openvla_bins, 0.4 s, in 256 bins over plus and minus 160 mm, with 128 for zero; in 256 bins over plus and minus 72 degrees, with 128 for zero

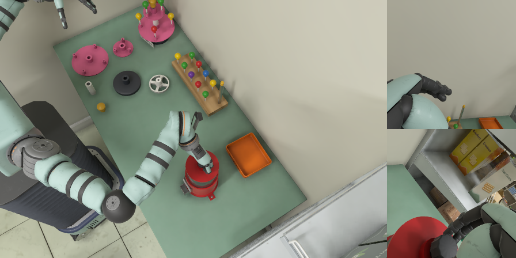R 31 113 1143, 0 38 92, 64 71 -30, 29, tips 11 17 105, 18 59 106, 4 60 106. L -342 -334 1024, 51 83 22, -81 55 -21, 81, tips 13 10 103, 18 -89 104, 3 -89 105. Camera 1335, 0 -39 -92

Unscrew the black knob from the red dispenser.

127 127 129 128 111 89 29 130 151 122 127 116 124 128 123 126 128 128 128 128 128 128 255 128 128 128 128 128 128 128 128 128
